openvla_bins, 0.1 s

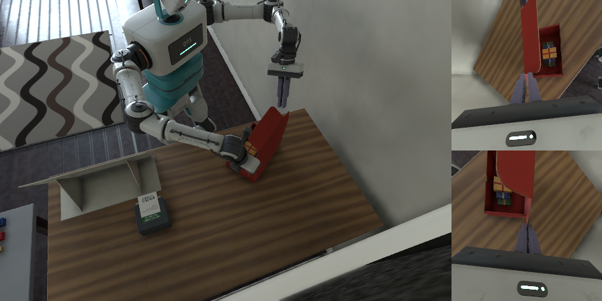R 97 77 965, 31 34 89, 78 44 -44, 2. L 235 -193 1020, 2 86 51, -85 -25 46, 8. Base. Camera 1042, 3 -52 -85

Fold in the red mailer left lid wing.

128 128 128 128 128 128 1 139 126 140 131 124 132 96 128 128 128
